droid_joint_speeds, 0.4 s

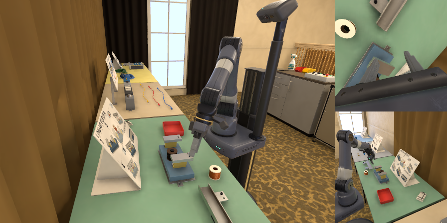R joints -34 26 89 -8 44 89, 493 266 154, 36 12 -93, 70 62 35, 65. Torso joints 492. Base. Camera 900 779 586, -45 -81 -38, -88 48 2

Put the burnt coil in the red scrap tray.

[0.09, -0.28, 0.55, -0.96, -0.22, -0.34, 0.41, 0.000, 0.000, 0.000, 0.000]
